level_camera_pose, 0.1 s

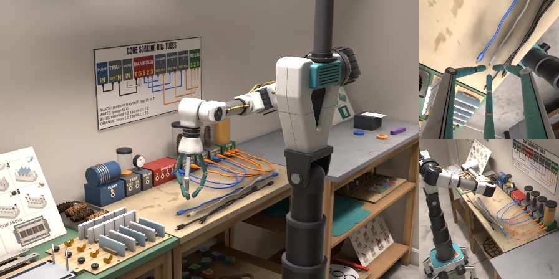R -72 704 1854, -5 100 -6, 79 0 -61, 19, tips 0 -15 200, 14 8 199, -14 8 200. Base. Camera 1634, 0 26 96, 100 0 0
R482676714495600494579500439019t500500500i500500500m500500500 B500500500

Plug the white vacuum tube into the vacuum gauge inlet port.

R486682716495600494580500440019
